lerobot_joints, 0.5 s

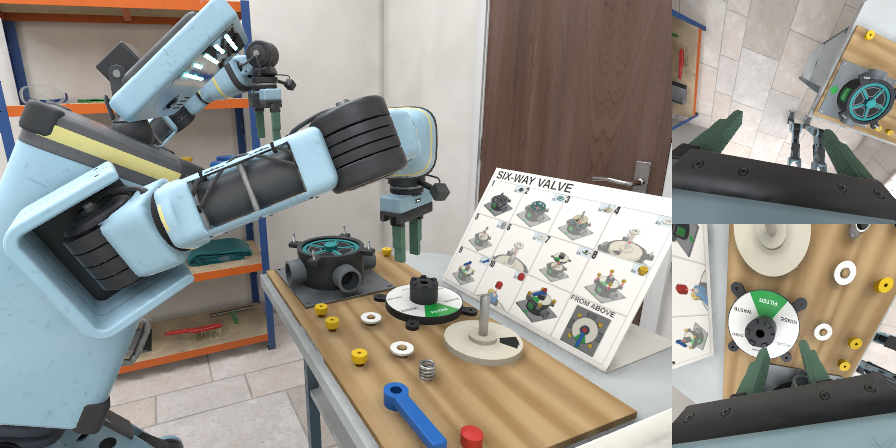R joints 144 34 -115 88 110 -82 119, 567 -212 143, 2 -2 -100, -95 -33 -2, 42. L joints 154 48 -93 85 -67 115 -138, 489 317 345, 0 0 -100, 0 -100 0, 110. Torso joints 387. Base. Camera 59 -871 442, 45 85 -28, 88 -48 -3
{"right_j1.pos": 144.3, "right_j2.pos": 34.0, "right_j3.pos": -114.9, "right_j4.pos": 87.7, "right_j5.pos": 110.3, "right_j6.pos": -81.7, "right_j7.pos": 118.7, "right_grip.pos": 38, "left_j1.pos": 154.4, "left_j2.pos": 47.9, "left_j3.pos": -93.0, "left_j4.pos": 85.0, "left_j5.pos": -66.6, "left_j6.pos": 115.2, "left_j7.pos": -138.1, "left_grip.pos": 100, "t1.pos": 387.2, "forward.pos": 0.0, "left.pos": 0.0, "turn_left.pos": 0.0}

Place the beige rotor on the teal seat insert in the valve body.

{"right_j1.pos": 143.9, "right_j2.pos": 43.0, "right_j3.pos": -117.0, "right_j4.pos": 77.1, "right_j5.pos": 109.9, "right_j6.pos": -85.1, "right_j7.pos": 110.9, "right_grip.pos": 38, "left_j1.pos": 154.5, "left_j2.pos": 47.9, "left_j3.pos": -93.0, "left_j4.pos": 85.0, "left_j5.pos": -66.6, "left_j6.pos": 115.2, "left_j7.pos": -138.1, "left_grip.pos": 100, "t1.pos": 387.0, "forward.pos": 0.0, "left.pos": 0.0, "turn_left.pos": 0.0}
